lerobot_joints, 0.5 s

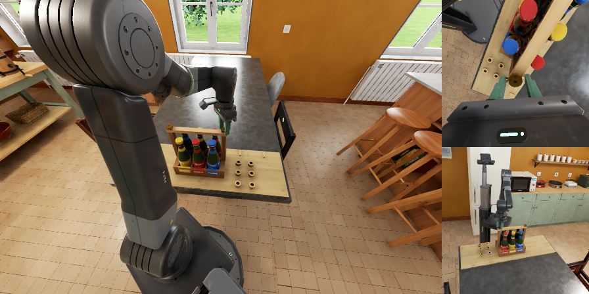R joints 65 26 83 0 71 -134, 201 -449 307, 0 0 -100, 93 -36 0, 40. Torso joints 466. Base. Head -49 48. Camera -118 -62 745, 44 -50 -74, -75 -66 0
{"j1.pos": 64.6, "j2.pos": 25.6, "j3.pos": 83.4, "j4.pos": 0.2, "j5.pos": 71.1, "j6.pos": -133.8, "grip.pos": 37, "t1.pos": 465.8, "forward.pos": 0.0, "left.pos": 0.0, "turn_left.pos": 0.0, "pan.pos": -48.9, "tilt.pos": 48.0}

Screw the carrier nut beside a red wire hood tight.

{"j1.pos": 64.5, "j2.pos": 25.6, "j3.pos": 83.5, "j4.pos": -0.1, "j5.pos": 70.9, "j6.pos": -167.7, "grip.pos": 37, "t1.pos": 465.8, "forward.pos": -0.1, "left.pos": -0.1, "turn_left.pos": 0.0, "pan.pos": -48.7, "tilt.pos": 48.0}
